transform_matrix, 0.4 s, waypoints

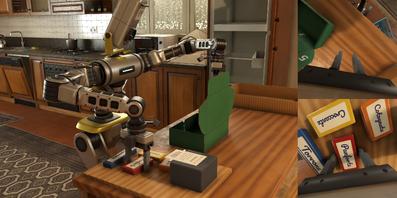R 446 -379 893, 0 0 -100, 100 -6 0, 68. L 442 276 1038, 0 -17 -98, -42 89 -16, 31. Base. Camera 1086 -1204 1405, -56 79 -26, 82 57 -3
right matrix: 0.065 0.998 -0.003 0.446 0.998 -0.065 0.000 -0.379 -0.001 -0.003 -1.000 0.893; gripper: 0.068
left matrix: -0.908 -0.418 0.002 0.442 -0.412 0.894 -0.175 0.276 0.071 -0.159 -0.985 1.038; gripper: 0.031
base: 0.000 0.000 0.000

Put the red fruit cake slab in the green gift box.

right matrix: 0.064 0.998 -0.002 0.446 0.998 -0.064 -0.001 -0.379 -0.001 -0.002 -1.000 0.893; gripper: 0.062
left matrix: -0.908 -0.418 0.002 0.443 -0.412 0.894 -0.175 0.276 0.071 -0.160 -0.985 1.038
